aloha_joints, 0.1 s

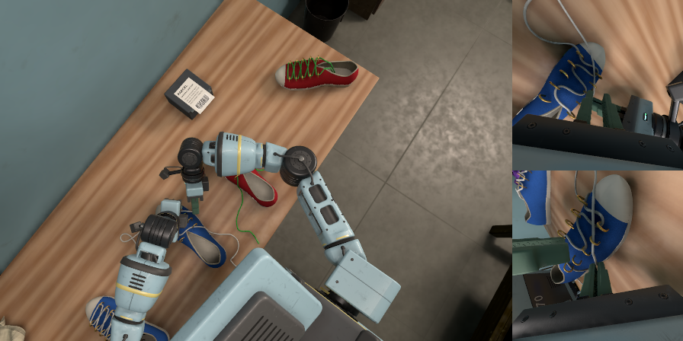R joints 110 35 -76 72 124 -91 -12, 546 -141 57, -41 60 -69, 58 -41 -70, 3. L joints 133 0 -93 71 95 -74 102, 574 -104 110, 17 -23 -96, 49 -82 29, 18. Torso joints 316. Base. Camera 350 -181 1175, 10 -16 -98, -80 -60 1
[2.314, 0.003, -1.623, 1.235, 1.658, -1.299, 1.782, 0.16, 1.924, 0.608, -1.328, 1.248, 2.172, -1.596, -0.201, 0.02, 0.316, 0.000, 0.000, 0.000]

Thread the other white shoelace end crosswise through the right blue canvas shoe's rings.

[2.308, 0.065, -1.607, 1.371, 1.648, -1.202, 1.918, 0.16, 1.915, 0.658, -1.322, 1.289, 2.243, -1.614, -0.089, 0.00, 0.316, 0.000, 0.000, 0.000]
